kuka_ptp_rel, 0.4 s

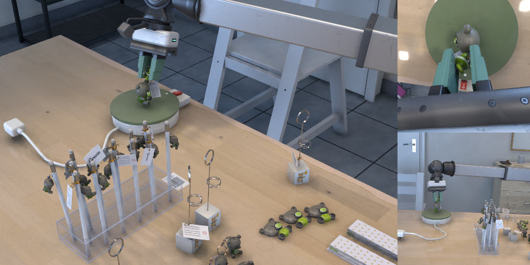R joints -67 95 334 330 24 -93 97, 336 1144 114, -35 19 -92, 47 88 0, 19. Camera -882 1018 748, 84 1 -55, 0 -100 -2

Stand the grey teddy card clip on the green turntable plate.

PTP_REL {A1 0.03, A2 -0.38, A3 0.0, A4 0.0, A5 0.08, A6 0.31, A7 -0.62}
GRIP(58.8)
